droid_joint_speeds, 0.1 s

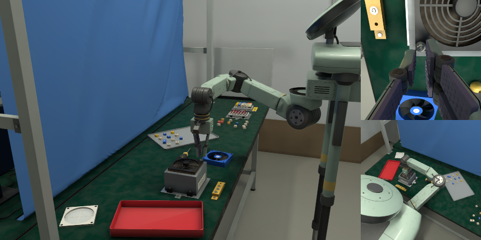R joints 30 106 -84 112 -73 90 -5, 616 215 139, 0 0 -100, 100 -2 0, 12. Torso joints 606. Base. Camera 257 1463 712, 32 -89 -31, -94 -33 -2

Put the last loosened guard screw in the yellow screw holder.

[0.00, -0.04, -0.07, 0.06, -0.07, -0.06, 0.04, 0.90, 0.000, 0.000, 0.000, 0.00]
